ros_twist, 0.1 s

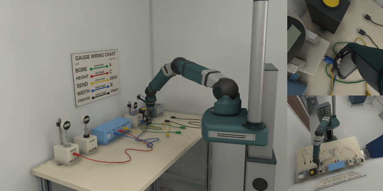R 592 -393 25, 34 49 -81, -33 -74 -58, 0, tips 14 40 107, 19 54 109, 7 45 62. Base. Camera 9 1314 626, 32 -92 -22, -95 -32 -3

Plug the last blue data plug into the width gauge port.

twist: {linear: {x: 0.000, y: -0.001, z: 0.037}, angular: {x: 0.00, y: 0.00, z: 0.00}}
gripper: {position: 0.000}
thumb: {thumb_x: 0.005, thumb_y: 0.011, thumb_z: -0.015}
index: {index_x: 0.006, index_y: -0.010, index_z: -0.015}
middle: {middle_x: 0.000, middle_y: 0.000, middle_z: 0.000}
cmd_vel: {linear: {x: 0.000, y: 0.000}, angular: {z: 0.00}}
